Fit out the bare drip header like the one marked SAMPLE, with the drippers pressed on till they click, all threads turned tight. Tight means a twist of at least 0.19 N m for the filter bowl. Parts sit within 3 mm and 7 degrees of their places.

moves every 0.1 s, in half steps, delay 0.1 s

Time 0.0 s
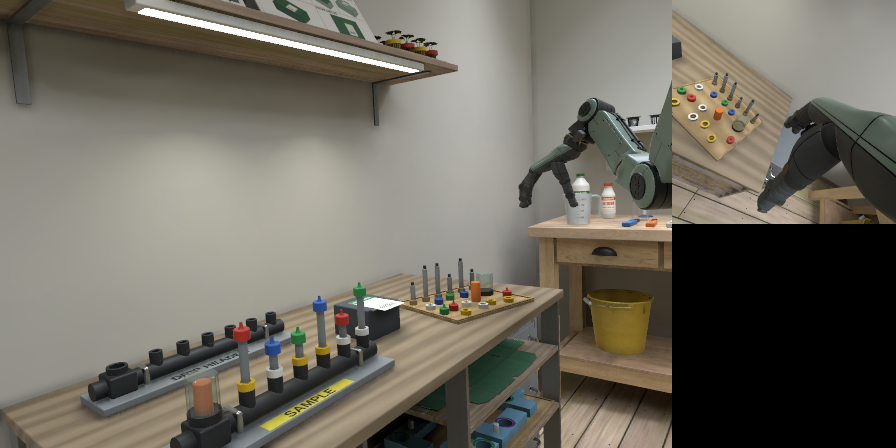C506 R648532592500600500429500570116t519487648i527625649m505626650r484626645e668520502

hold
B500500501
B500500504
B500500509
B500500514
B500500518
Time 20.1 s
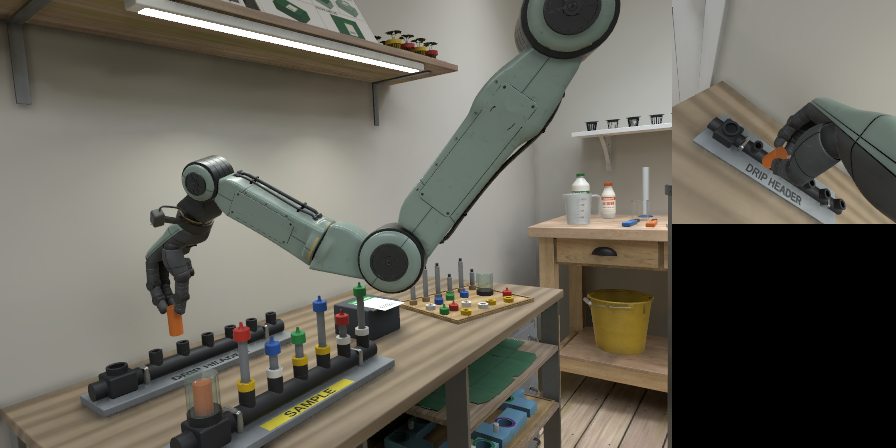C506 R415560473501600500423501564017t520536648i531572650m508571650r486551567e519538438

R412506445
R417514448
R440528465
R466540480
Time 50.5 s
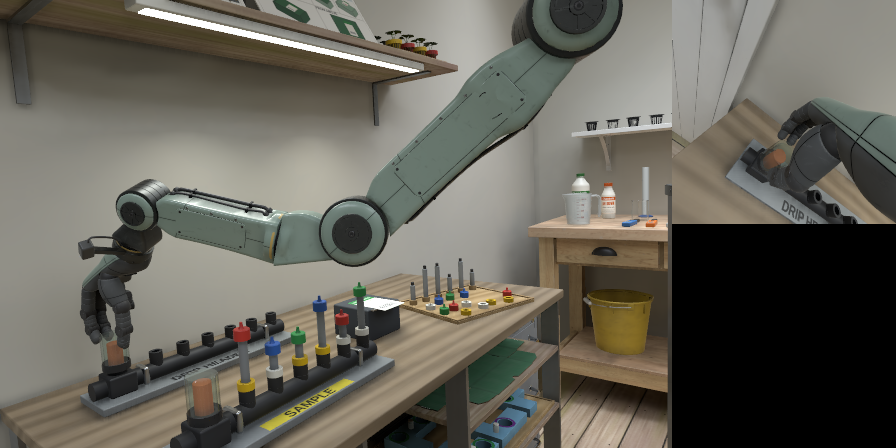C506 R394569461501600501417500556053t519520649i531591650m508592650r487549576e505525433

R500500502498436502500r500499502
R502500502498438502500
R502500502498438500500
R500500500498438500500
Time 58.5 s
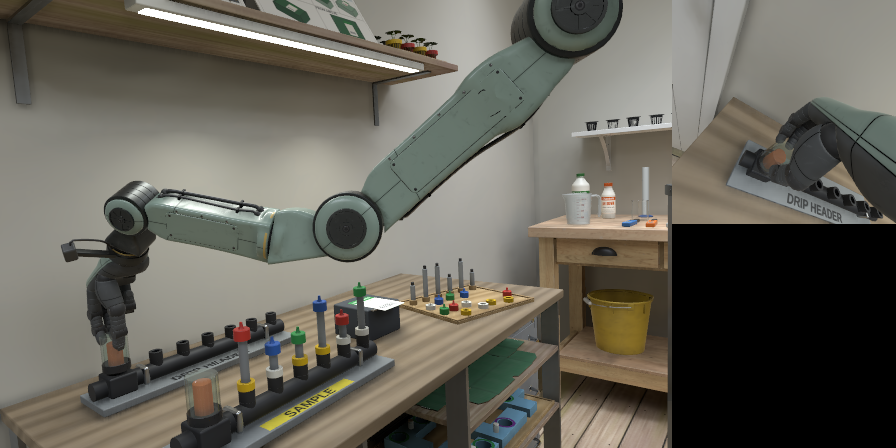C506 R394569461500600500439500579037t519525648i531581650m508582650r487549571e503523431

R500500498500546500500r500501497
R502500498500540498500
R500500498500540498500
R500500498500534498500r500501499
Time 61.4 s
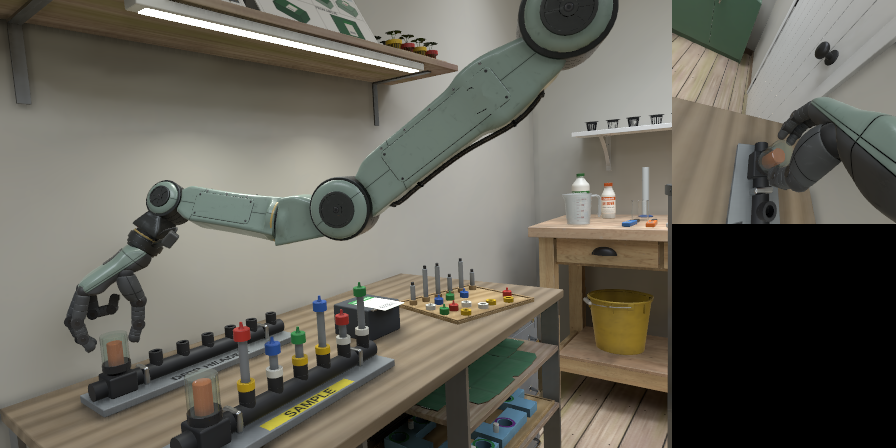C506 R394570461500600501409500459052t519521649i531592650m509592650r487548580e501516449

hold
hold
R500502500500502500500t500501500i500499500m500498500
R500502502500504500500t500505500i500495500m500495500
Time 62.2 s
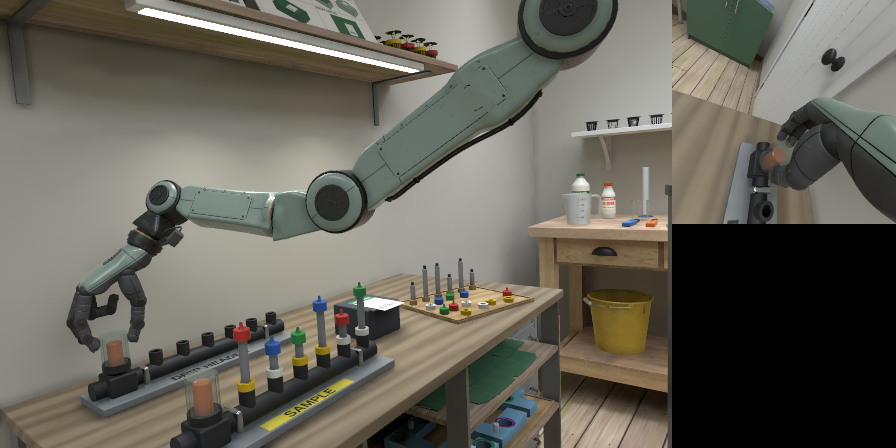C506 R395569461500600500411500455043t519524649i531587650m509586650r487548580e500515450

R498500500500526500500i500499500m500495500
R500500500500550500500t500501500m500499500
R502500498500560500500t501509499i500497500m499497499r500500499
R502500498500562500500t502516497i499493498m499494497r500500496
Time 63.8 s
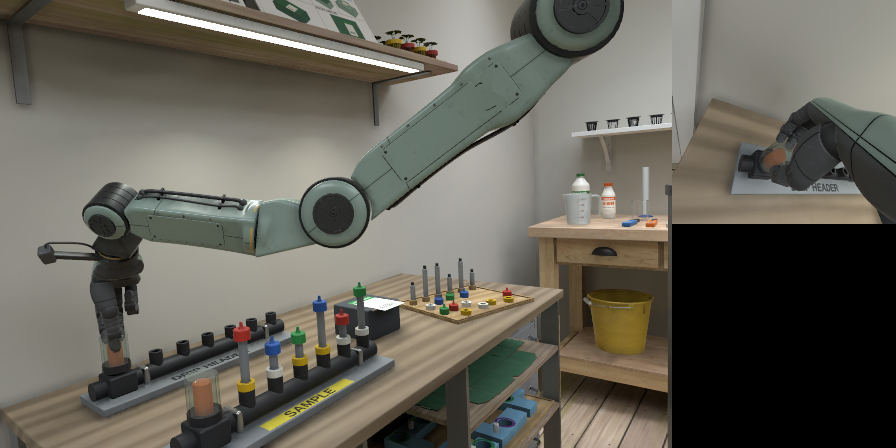C506 R395570461499600500459499591039t518525648i531583650m508583650r487551568e497516428

R498500498500536498500
hold
hold
hold
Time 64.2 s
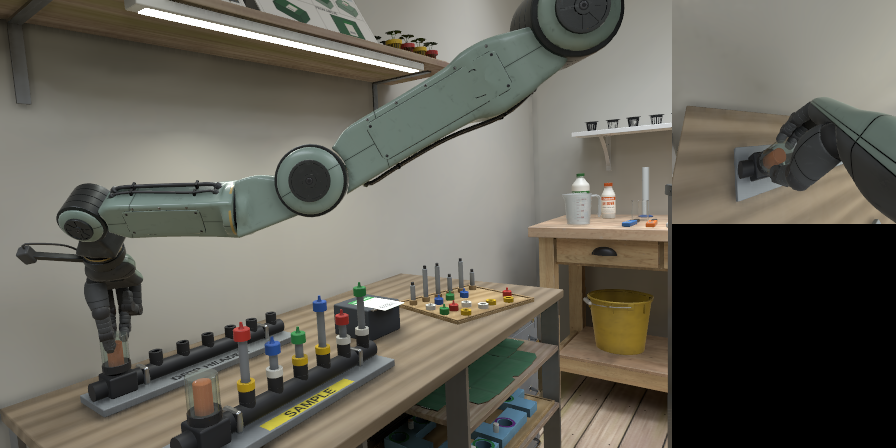C506 R395570461500600500482500598038t518525648i531583650m508583650r487551567e490506427

Rt503512498i499494499m500493498
R498500496500498500500t500503500i500499500m500498500
R498500496500494500500t500499500i500501500m500501500
R498500498498490498500
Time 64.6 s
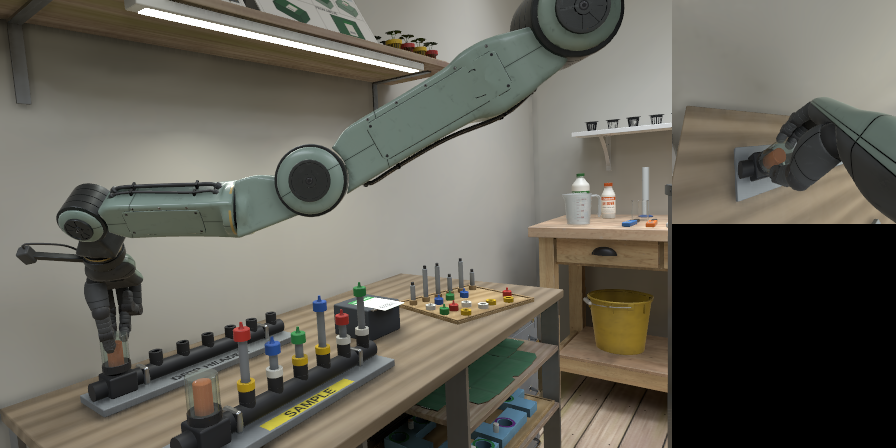C506 R395570461500600501482499598040t518525648i530583650m508583650r487551567e490506427

R498500498498478498500t500499500
R498500498500462500500t500499500i500501500m500501500
R500500498500456500500t500496500i500503500m500503500
R502500498500454500500t501496500i500506500m500508499r500498504
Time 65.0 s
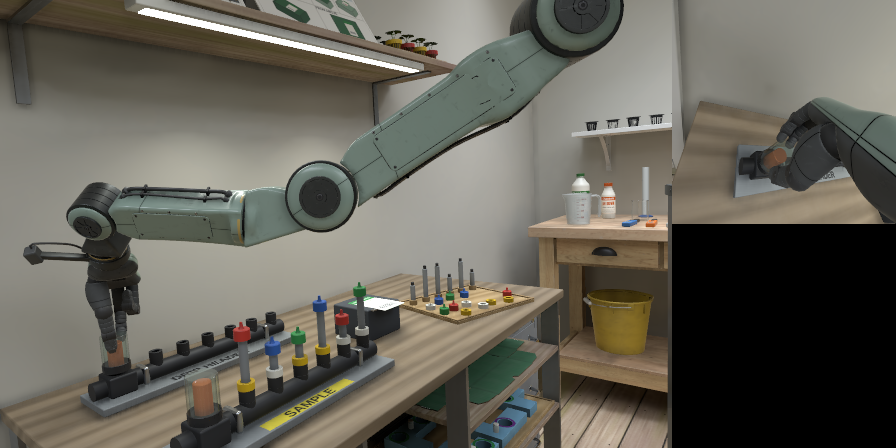C506 R394570461500600500465500594043t518524648i531585650m508585650r487551567e495513428

R500500500500448502500i500505500m500508499r500497507
R500502502500440500500t501500500m500504499r500497508
R500500502498436500500m500500501r500499507
R502500502498436500500i500501500m500498500r500500505
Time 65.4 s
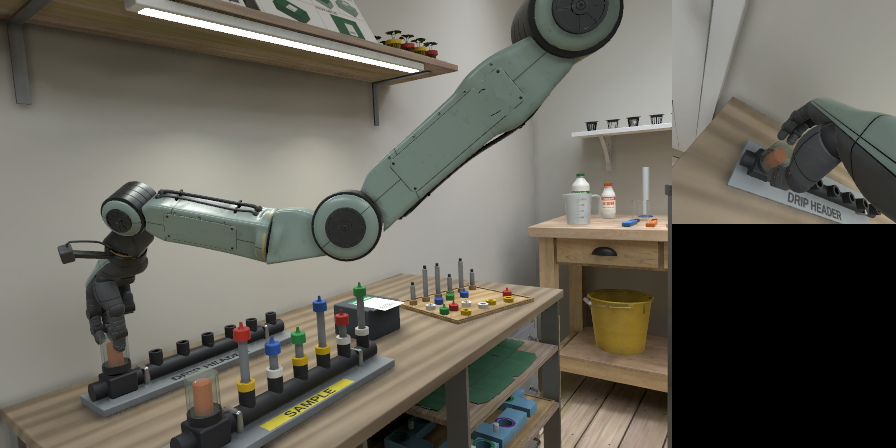C506 R394570461501600501430500572053t519520648i531591650m508593649r487548574e503524431

R502502502500438502500
R500500500498438502500m500499500
R500500500498438500500r500500501
R500500502498438500500
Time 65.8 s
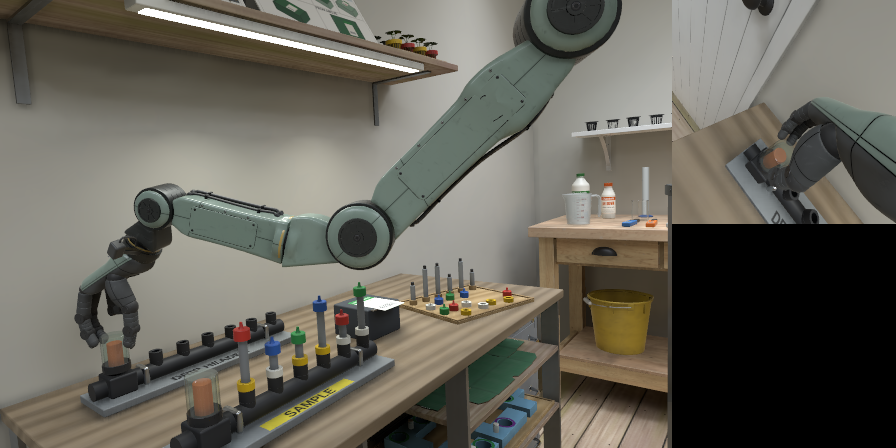C506 R394570461500600501405500531052t519521648i531591650m508592650r487548579e507527437

R500502502498438500500
R500500502498436500500
R500500500498436500500
R500500500498440500500
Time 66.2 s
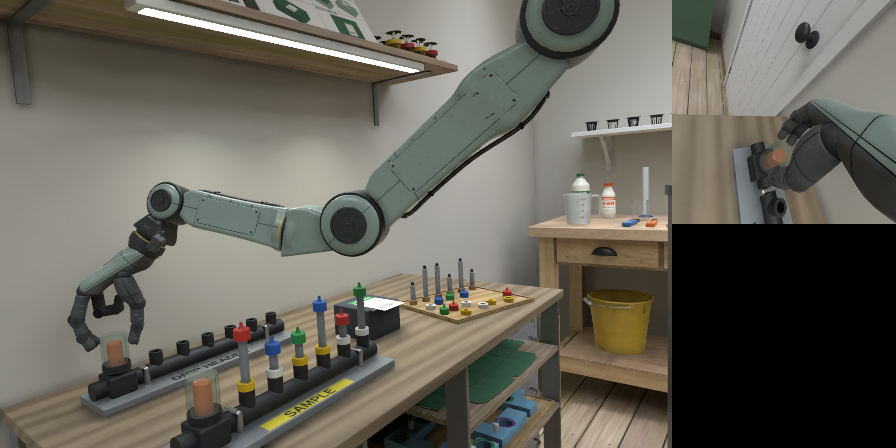C506 R394570461500600501402500482052t519521648i531591650m508591650r487548580e505522445

R502498502498462500500
R502498500
hold
hold
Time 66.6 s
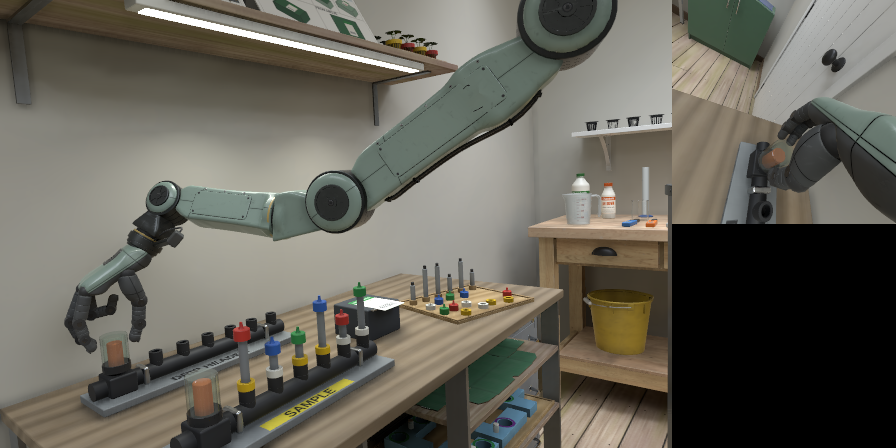C506 R394570461499600500411500454052t519521648i531591650m508591650r487548580e500515450

hold
hold
R500500502500502500500t500503500i500497500m500497500
Rt500505500i500495500m500495500
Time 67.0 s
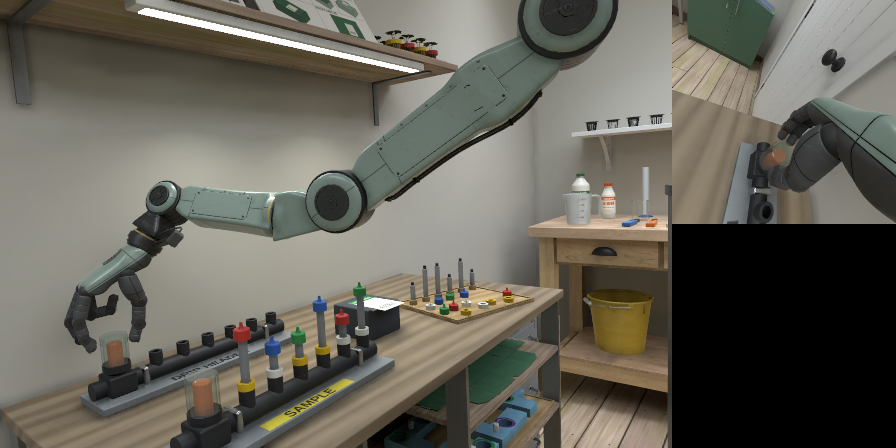C506 R394570461499600500411500455052t519521648i531591650m508591650r487548580e500515450

Ri500495500m500495500
R500500500500498500500t500499500i500495500m500495500
Ri500495500m500495500
R500500500500504500500i500495500m500495500
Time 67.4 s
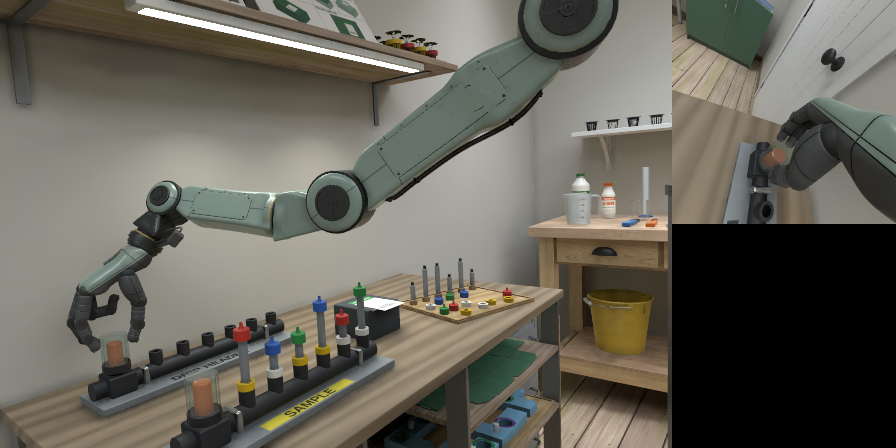C506 R394570461499600500411500455043t519523649i531586650m508586650r487548580e500515450

R500500498500526498500i501500500m500495500
R500500500500550498500t501507499i500497499m500497498r500500499
R502502500500560500500t502515498i499494499m500494498r500500497
R502500498500564500500t502520496i498491498m499492496r500500496
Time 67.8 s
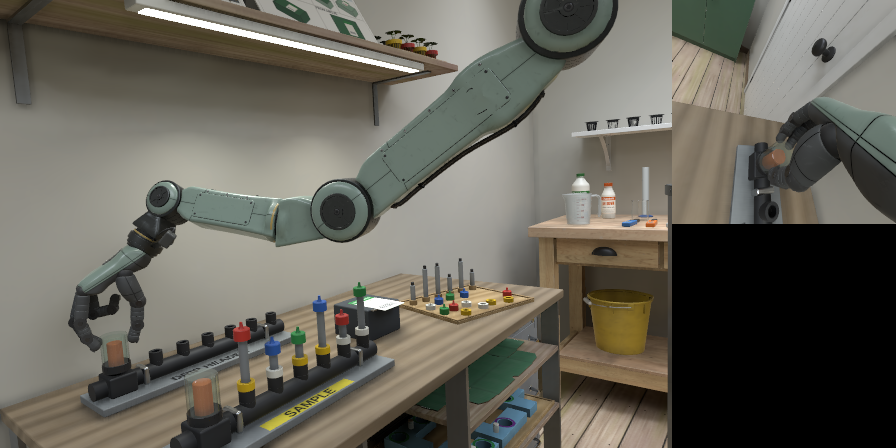C506 R394570461500600500404500473041t519523648i531583650m508582650r487548580e503520447

R500500498502564500500t502518497m499491497r500500496
R500500498502564500500t502518497i499490498m500489497r500500497
R500500498502564500500r500500497
R500500500502564500500r500500497
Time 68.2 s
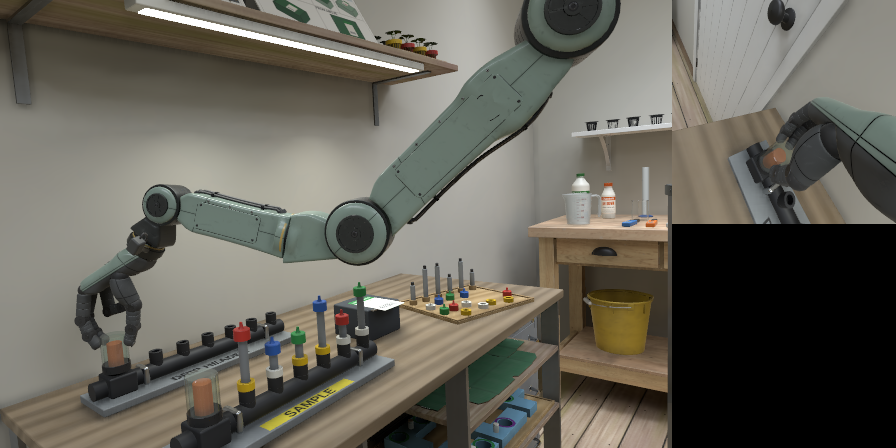C506 R394570461500600500402500522038t518526648i531582650m508582650r487548575e507527439

R500500498500564500500r500501497
R500502498500566498500m499489496r500501497
R500502498502566498500
R500500498502564498500t504518496r500501497
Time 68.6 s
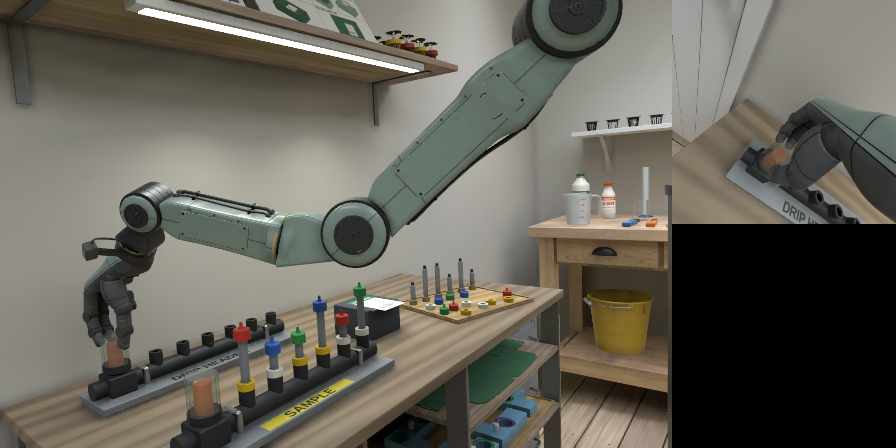C506 R394570461500600499425500566038t518525648i531581650m508582650r487549571e504525433

R500500496502556498500
R500500496500546498500
R500500498500540500500r500502499
R498500496500540500500
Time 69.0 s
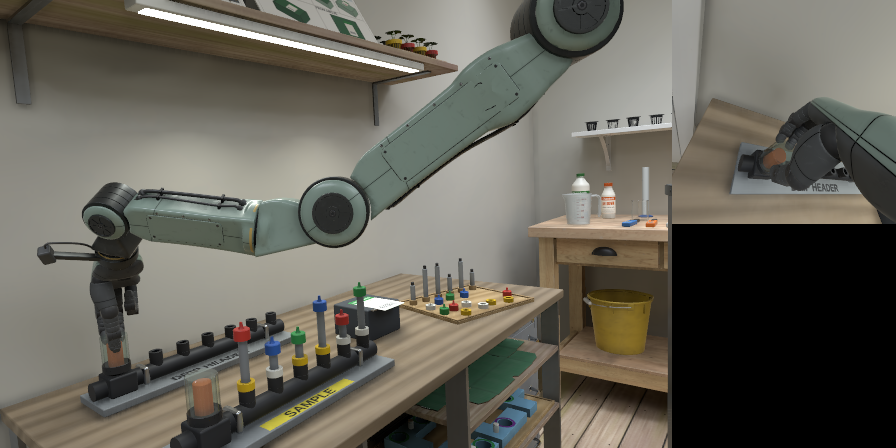C506 R394570461500600500459500591038t518526648i531582650m508582650r487550568e497516428

R498500496500536498500
R498500496500520498500
hold
hold
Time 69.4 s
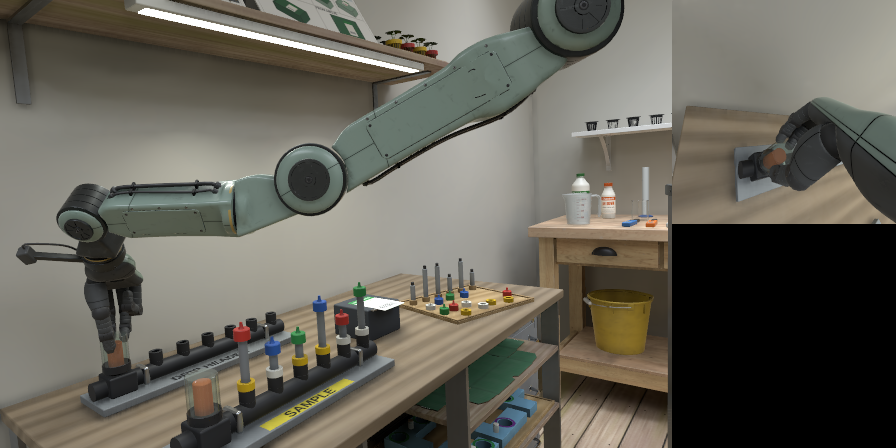C506 R395570461500600500483500598037t518526648i531581650m508582650r487552567e490505427

R498500496500498500500t502512498i499494498m500493498
R498500496500496500500t500503500i500498500m500498500
R498500496500494500500t500499500i500501500m500501500
R498500498498490498500
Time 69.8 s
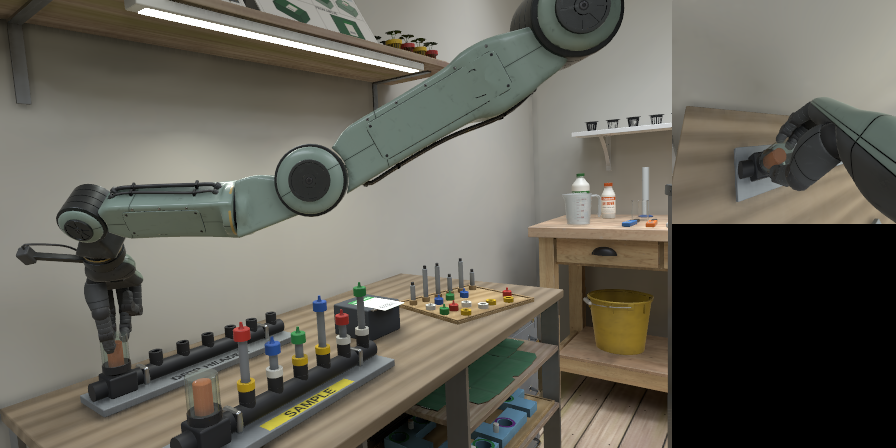C506 R395570461500600501482499598039t518525648i531582650m508583650r487552567e490506427

R498502498498476498500t500499500
R498502498500462500500t500499500i500501500m500500499
R500500498500456500500t500496500i500503500m500503500
R500500498500454500500t501494500i500509500m500509500r500498504
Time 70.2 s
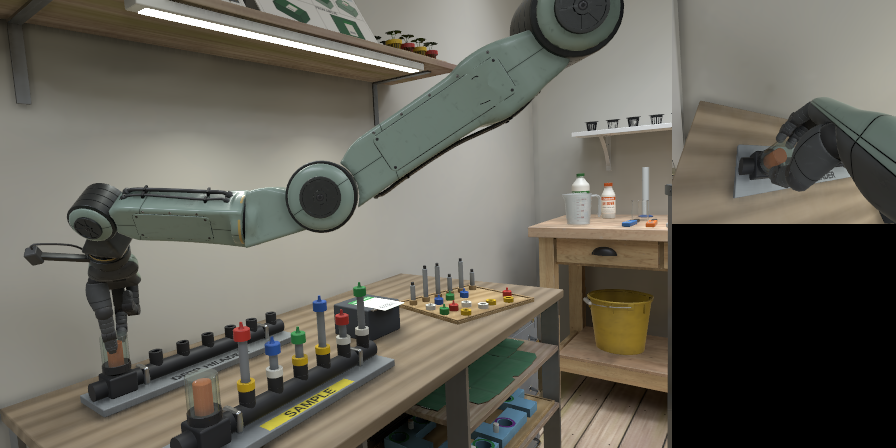C506 R394570461500600500465500594042t518524648i531584650m507584650r487552567e495513428

R500500498500446500500t501496500i500507500m501509500r500497507
R502502500498438500500t501500500m501504500r500497508
R502500502498434502500r500499507
R502500502500436502500m500498500r500500505
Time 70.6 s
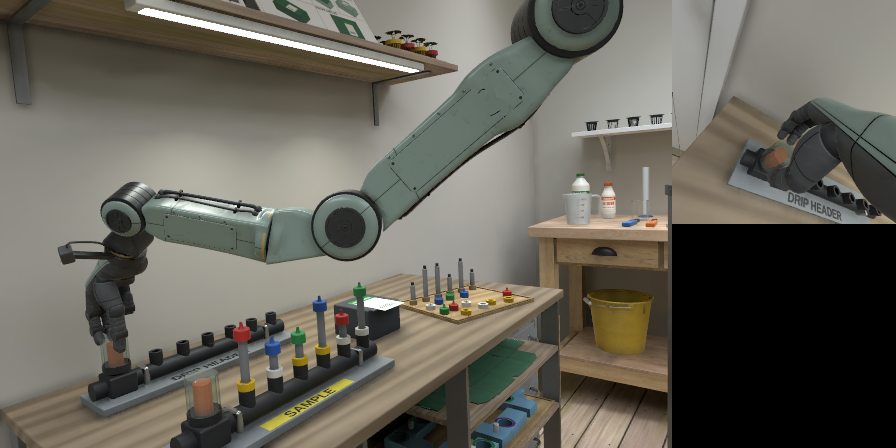C506 R394570461501600500430500571055t519519648i531592650m508593650r487549574e503524431

R500500502500438500500r500500503
R500500500498438500500
R500500500498436500500r500500501
R500502502498436500500
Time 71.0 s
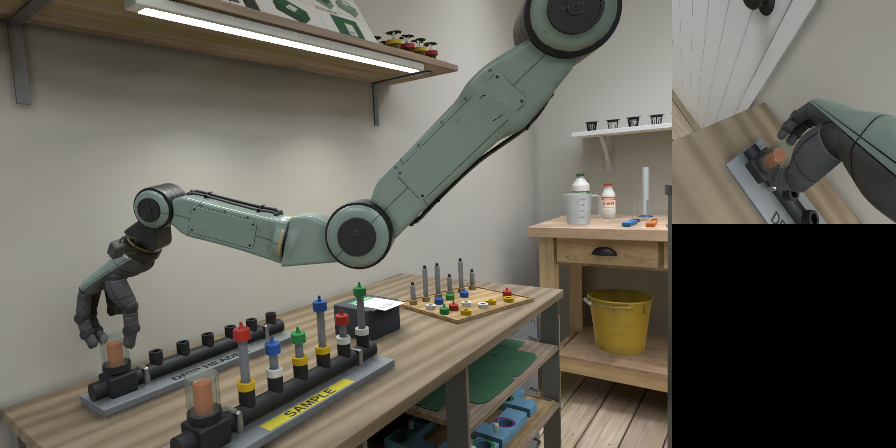C506 R394570461500600501405500530053t519520648i531592650m508592650r487549579e507527438

R500500502498438500500
R500500502498438500500
R500500500498438500500
R500500500498442500500
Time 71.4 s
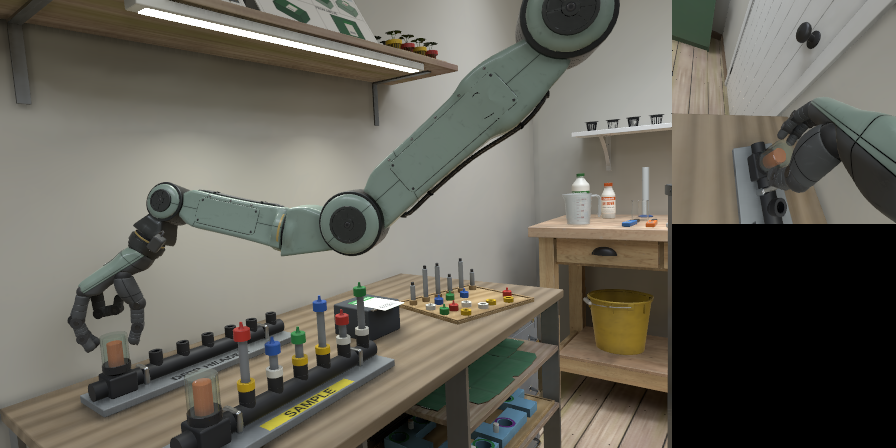C506 R394570461500600501402500482053t519520648i531592650m508592650r487549580e505522445

R502498502498464500500
hold
hold
R500500498
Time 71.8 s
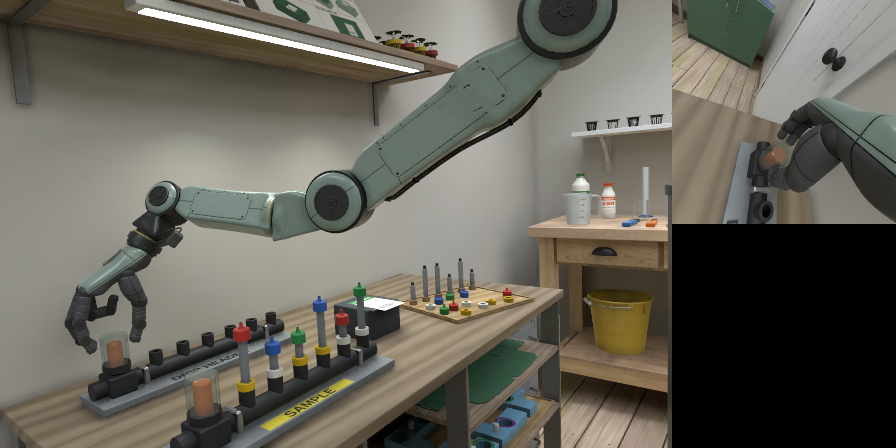C506 R394570461500600501411500455053t519520648i531592650m508592650r487549580e500515450

hold
hold
R500500500500502500500t500503500i499496500m500496500
Rt500505500i499494500m500494500
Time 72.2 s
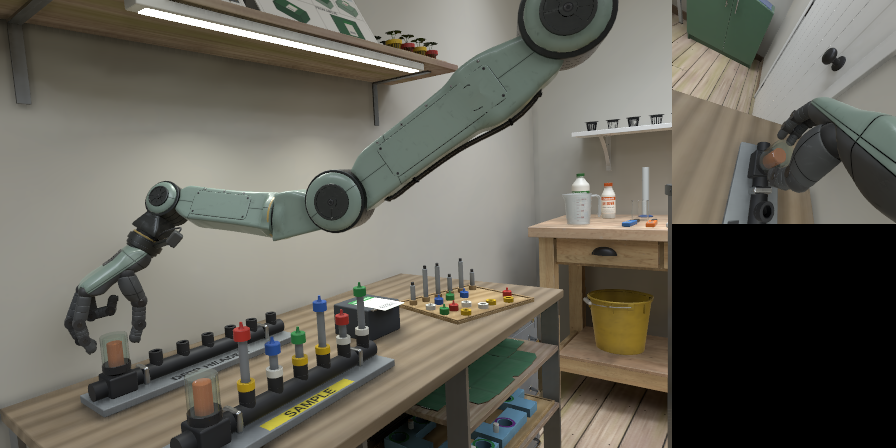C506 R394570461500600500411500455053t519520648i531592650m508592650r487549580e500515450

Ri500494500
R500500500500498500500t500504500i500494500m500494500
Rt500499500i500494500m500494500
R500500500500504500500i500494500m500494500
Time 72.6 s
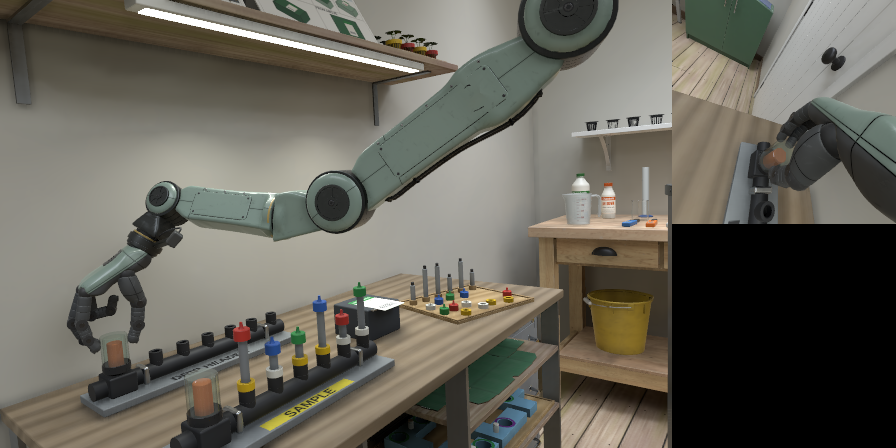C506 R395570461500600500410500455042t519524649i531585650m508585650r487549580e500515450

R500500500500528500500t501505499i500498499m500498499
R502500502500552500500t501514498i499496498m500496498r500500497
R502500500500562500500t502521496i499493498m499493497r500500496
R500500500500564500500i499490498m499491497
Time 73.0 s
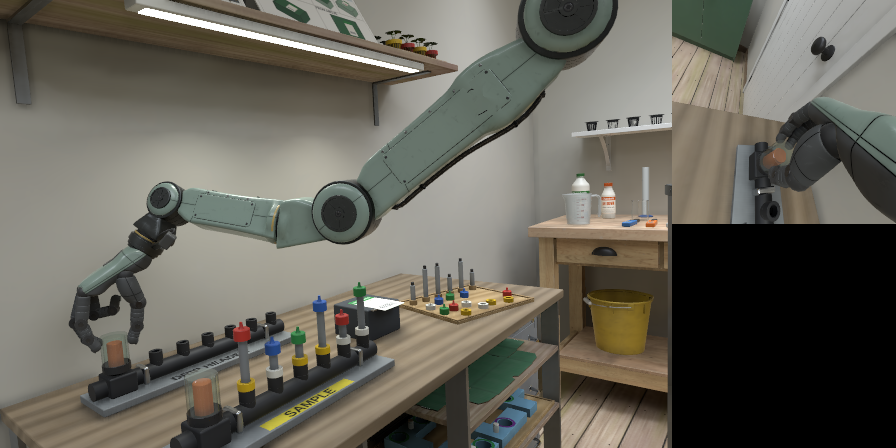C506 R394570461500600500403500475040t519524648i531583650m508583650r487549579e504520447

R500500500502564500500t502519496m500490496r500500497
R498500498502564500500i499489497r500500497
R498500498502564500500m500490497r500500497
R500500498500564500500i498490498r500501497
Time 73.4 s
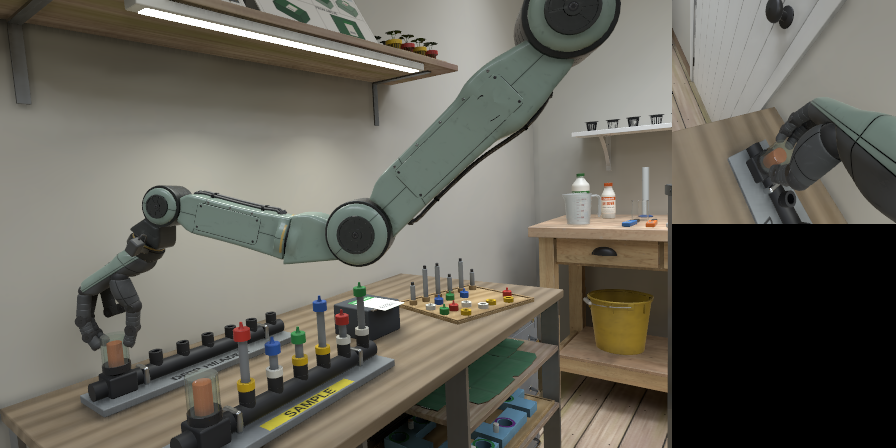C506 R394570461500600500403500524038t519526648i531582650m508583650r487549574e507527439

R500500498500564500500r500501497
R500500498502564498500
R500500498502564498500t503519496r500501497
R500500498500564498500
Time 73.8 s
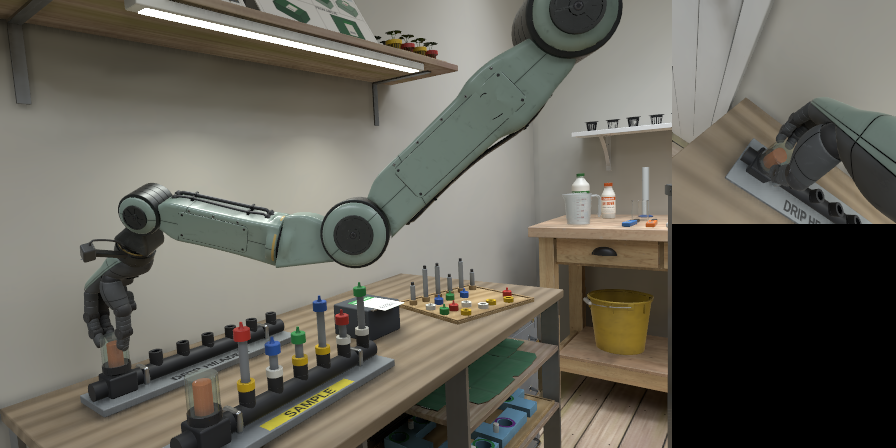C506 R394570461500600500426500567038t519526648i531582650m508583650r487550570e504525432

R500500498500554498500
R500500498502544498500r500501499
R500500498500540498500
R498500498500538500500
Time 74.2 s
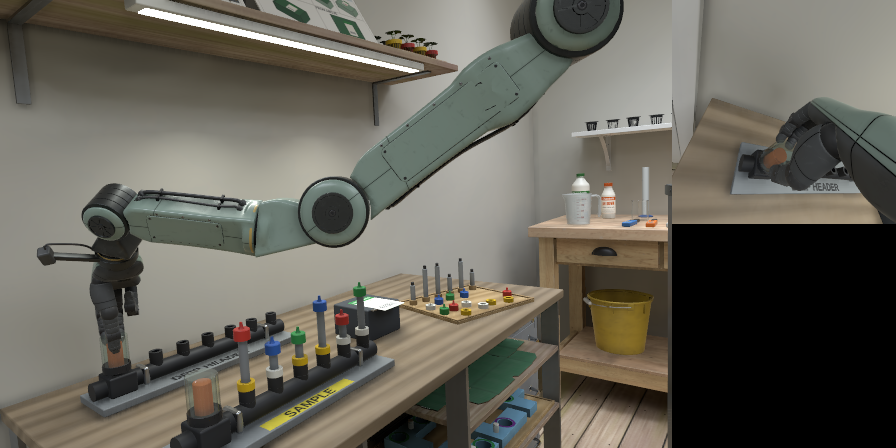C506 R394570461500600500460500592038t519526648i531582650m508583650r487551568e497516428

R498500498500534500500
R500500498500520498500
hold
hold
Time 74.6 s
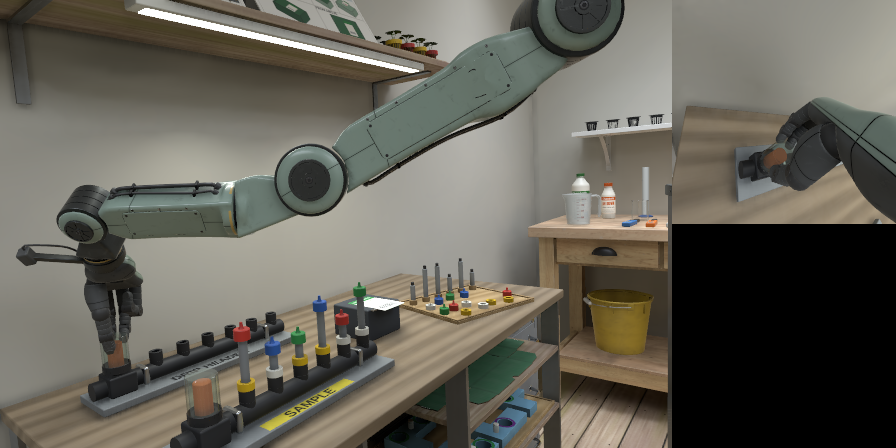C506 R394570461500600501483499598038t518526648i531582650m508583650r487551568e490505427

R500500498498496500500t503517497i499491498m499491497
R498500498498494500500t501508499i499496499m500496499
R498500498500496500500t499500500i499500500m501500500
R500500498500492500500t500499500i500501500m501501500
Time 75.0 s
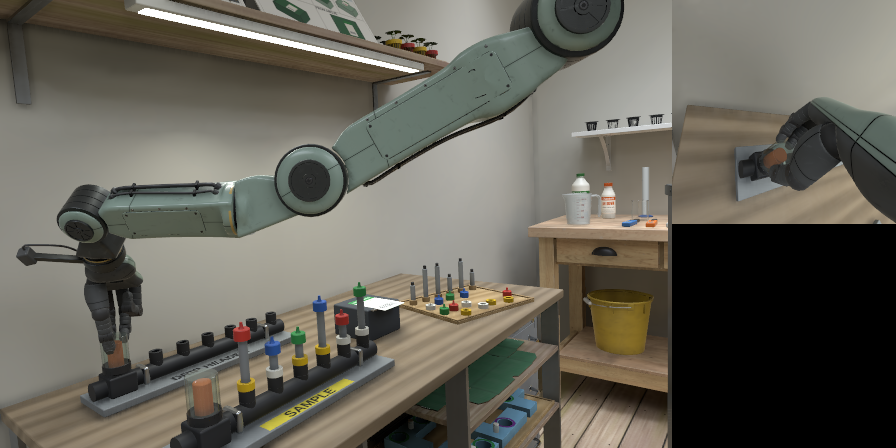C506 R394570461500600500481500598038t519526648i531582650m508583650r487551568e490506427

R498500498500478500500m500501500
R500500498500462500500t500499500i501500500
R502500498500456500500t500498500i500501500m500501500
R500500500500454500500t500495500i500507500m500506500r500499502
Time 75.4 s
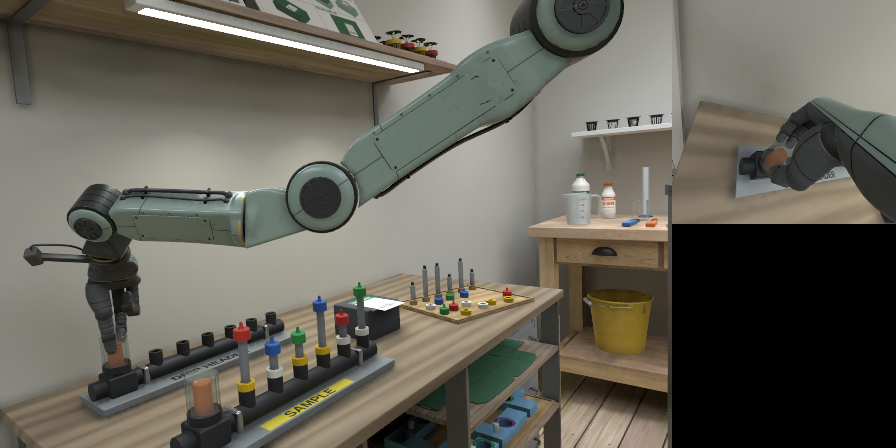C506 R394570461500600500465500594042t519524648i531584650m508585651r487551568e495514428

R498500500500448500500i499509499m500508499r500498506
R500502500498438500500t501498500i500506499r500499506
R502502500498434500500t501500500i500501500m500502500r500499507
R502500502500436502500m500499500r500499506
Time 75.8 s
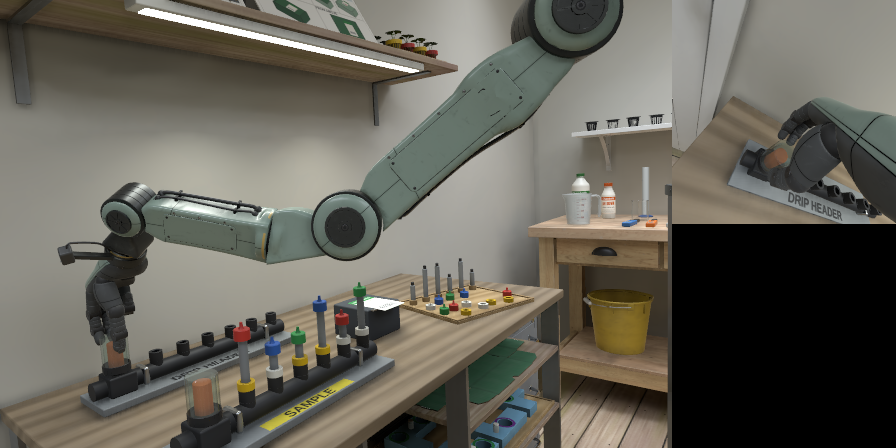C506 R394570461501600500430500572054t519520648i531592650m508593650r487550573e503524431

R502500502500438502500t500501500
R500500502498438500500
R500502502498438500500r500500501
R500502502498438500500
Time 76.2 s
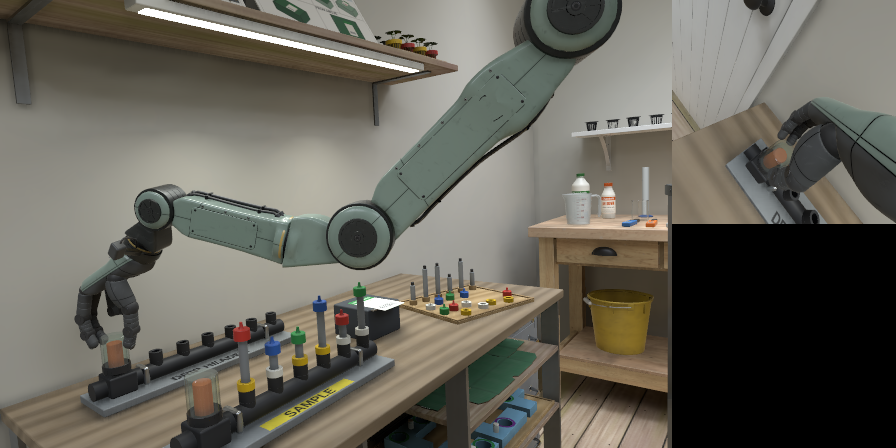C506 R394570461500600501405500530052t519521648i531591650m508592650r487549579e507527438

R500500500498438500500
R500498500498436500500
R502500502498436500500
R502500502498442500500
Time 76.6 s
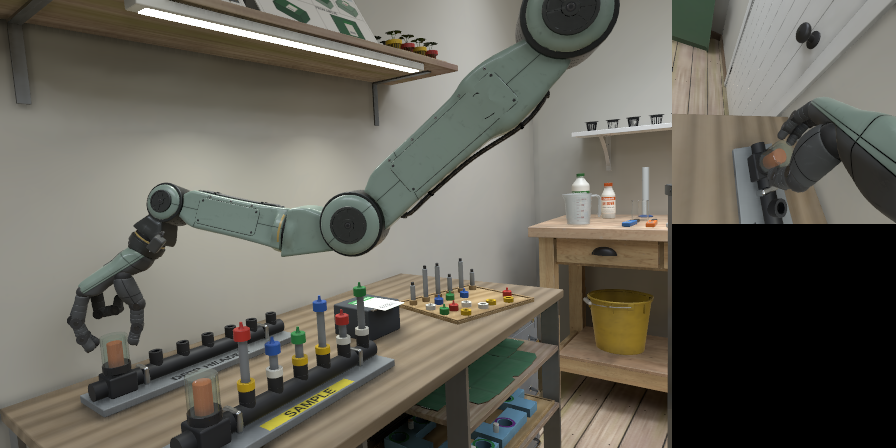C506 R394570461500600501402500482052t519521648i531591650m508592650r487549579e505522445

R500500502498466500500
hold
hold
hold
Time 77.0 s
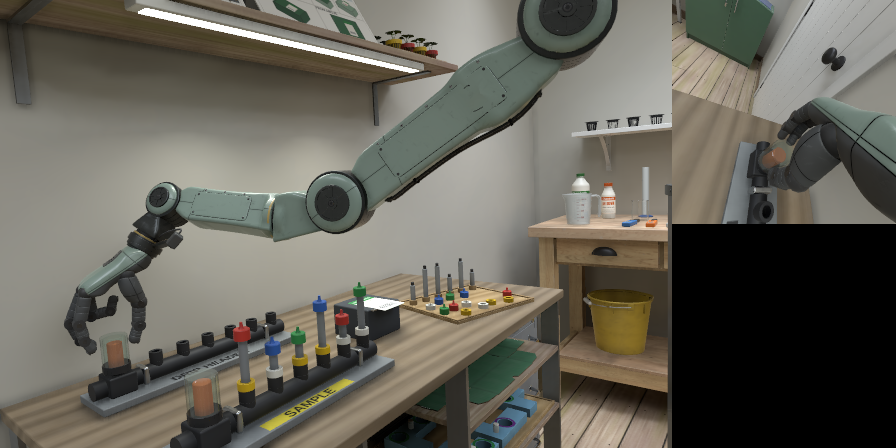C506 R394570461499600500410500455052t519521648i531591650m508592650r487549579e500515450

hold
Ri500499500
Rt500503500i500495500m500496500
R500500498500502500500t500505500i500494500m500495500
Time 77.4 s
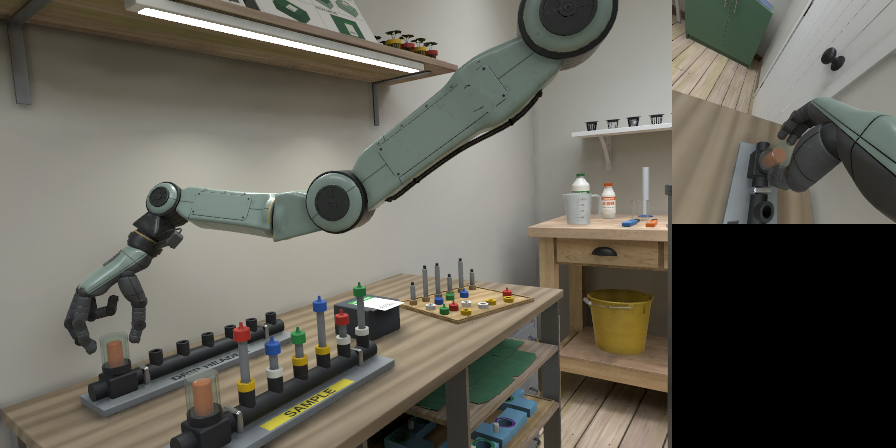C506 R394570461499600500410500456052t519521648i531591650m508592650r487549579e501515450

Ri500494500m500495500
R500500500500498500500t500499500i500494500m500495500
Ri500494500m500495500
R500500500500504500500i500499500m500495500
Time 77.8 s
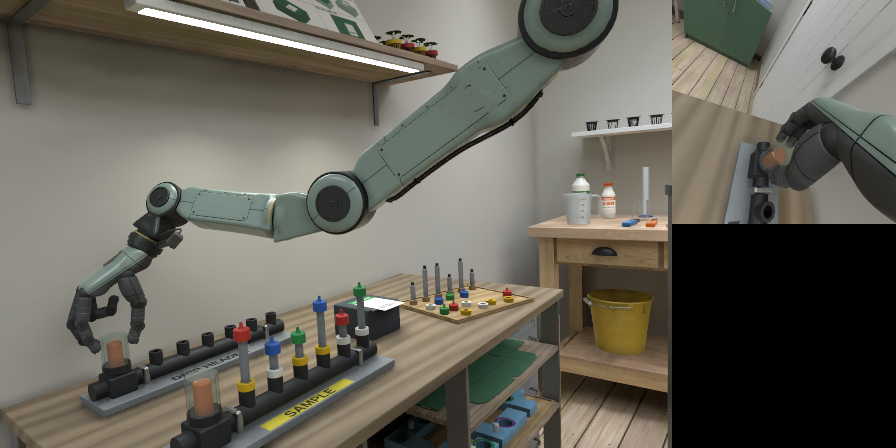C506 R394570461499600500410500456043t519523649i531584650m508586650r487549579e501515450

R502500500500528500500m500495500
R502500500500552498500t500502500i500497499m500499500
R502500500500562500500t501509499i499493499m500497499r500500499
R502502500500564500500t501516498i499490498m500493497r500500496
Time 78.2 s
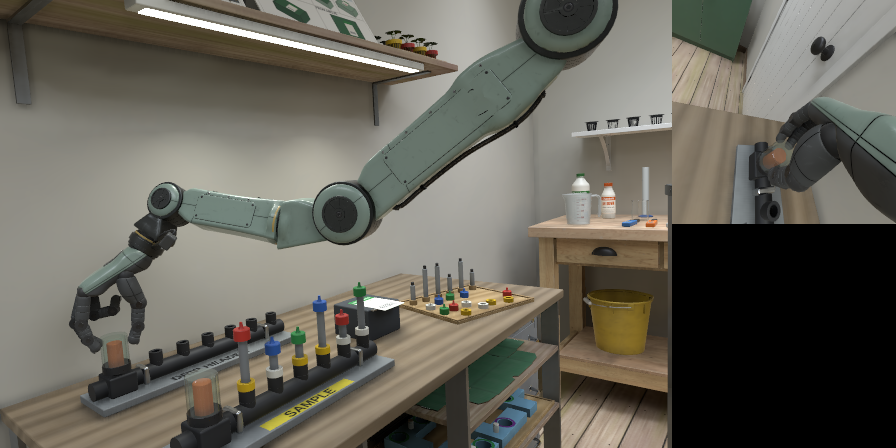C506 R394570461500600500403500475042t519522649i531583650m508583650r487549579e504520447

R502502500500564500500t502520496i499489497m499490496
R500502500502564500500r500500496
R500500500502564498500r500500497
R502500500502564498500r500500497
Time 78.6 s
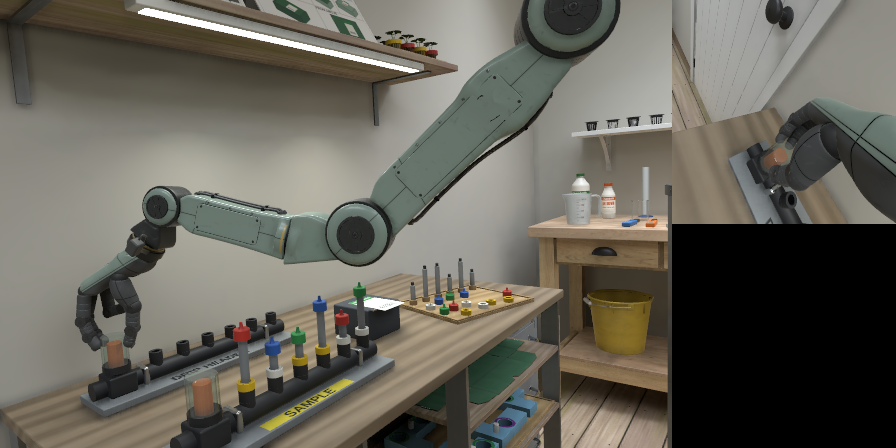C506 R394570461500600500403500524038t518525648i531581650m508583650r487549575e507527439

R502500500502564500500t503517497r500501497
R502500498502566500500
R502500498500566498500m500490497r500501497
R500500498500564498500
